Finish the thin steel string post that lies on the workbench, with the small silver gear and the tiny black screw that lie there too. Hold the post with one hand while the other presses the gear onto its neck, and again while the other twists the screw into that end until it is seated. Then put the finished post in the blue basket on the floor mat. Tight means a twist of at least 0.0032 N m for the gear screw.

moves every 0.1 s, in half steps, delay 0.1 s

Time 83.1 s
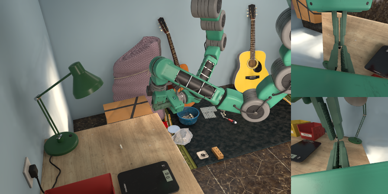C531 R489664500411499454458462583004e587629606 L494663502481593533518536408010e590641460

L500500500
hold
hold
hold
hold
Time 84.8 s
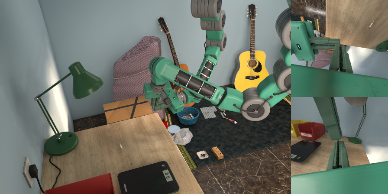C531 R489663500411499454458463583004e587629606 L494663502482593533402484492005e590639460

L500500500478612540500
L500500500478612540500
L500500500477612542500
L500500500477612542500
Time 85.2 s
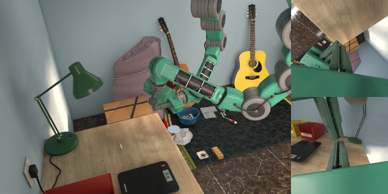C531 R489663500411499454458462583004e587629606 L494663502482593533432464564005e591639460

L500500500478612540500
L500500500478612540500
L498498500478614540500
L500500500480614540500
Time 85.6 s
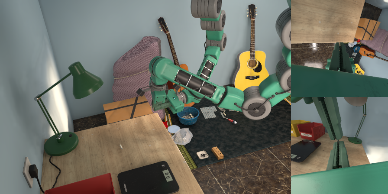C531 R489664500411499454458462583004e587629606 L494663502482593533496466594005e591638460

L500500500480612540500
L500500500478612540500
L500500500478612540500
L498500500478612540500
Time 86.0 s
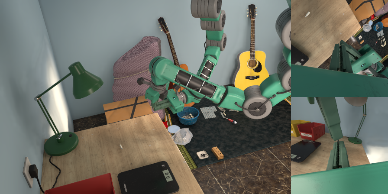C531 R489664500411499454458462583004e587629606 L494663502482593533570489571005e591637460

L498498500480612540500
L500498500478612540500
L500500500478612540500
L500500500478614540500
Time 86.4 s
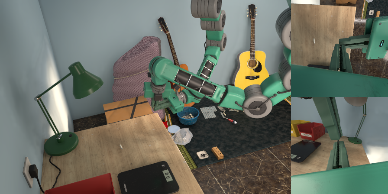C531 R489663500411499454458463583004e587629606 L494663502482593533598519502005e591636460

L500500500480614540500
L500500500483590532510
L500500500490548517504
L500500500502492498500
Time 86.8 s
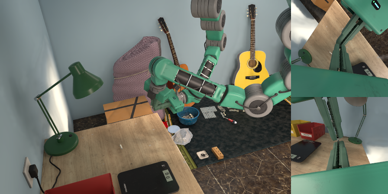C531 R489663500411499454458462582004e587629606 L494663502482593533566536434005e592635460

L500500500512438477500
L500500500520402466500
L500500500522388460500
L500500500522388460500
